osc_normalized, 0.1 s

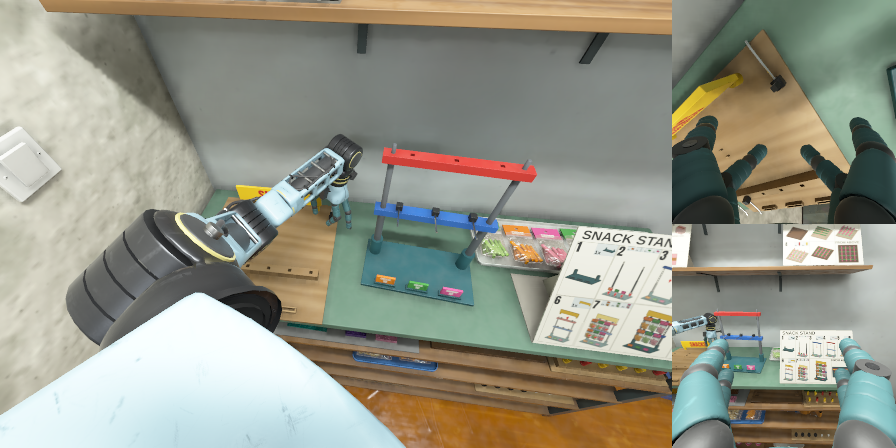R 331 -378 423, 74 67 -5, 67 -74 0, 112, tips 19 -66 131, 19 66 131, -19 66 131, -19 -66 131. L 450 487 89, -17 14 -98, 9 -98 -16, 112, tips 18 75 127, 19 -75 127, -19 -27 131, -19 27 131. Base. Head 48 50. Camera 103 57 700, 43 48 -77, 74 -67 0

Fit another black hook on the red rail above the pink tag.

[0.000, 0.000, 0.000, 0.000, 0.000, 0.000, -1.00, 0.000, 0.000, 0.000, 0.000, 0.000, 0.000, 0.000, 0.000, 0.000, 0.000, 0.000, 0.000, 0.018, 0.015, -0.002, -0.009, -0.027, 0.086, -1.00, 0.000, 0.000, 0.000, 0.000, 0.000, 0.000, 0.000, 0.000, 0.000, 0.000, 0.000, 0.000, 0.000, 0.000, 0.000, 0.000, 0.000]
